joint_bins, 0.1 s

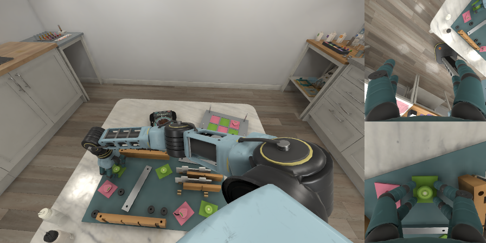R joints 59 5 -71 52 -124 82 -73, 545 -45 27, 0 0 -100, 45 -89 0, 32, tips 19 -25 131, 19 24 131, -19 24 131, -19 -25 131. L joints 170 69 -135 103 121 -116 109, 358 372 475, 0 0 -100, -19 -98 0, 112, tips 19 66 131, 19 -66 131, -19 -66 131, -19 66 131. Torso joints 811. Base. Head -43 46. Camera 112 -53 653, 51 -48 -71, -68 -73 0

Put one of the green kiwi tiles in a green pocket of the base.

129 130 129 132 129 131 129 39 128 128 128 128 128 128 128 128 128 128 128 128 128 128 128 128 128 128 128 255 128 128 128 128 128 128 128 128 128 128 128 128 128 128 128 128 128 128
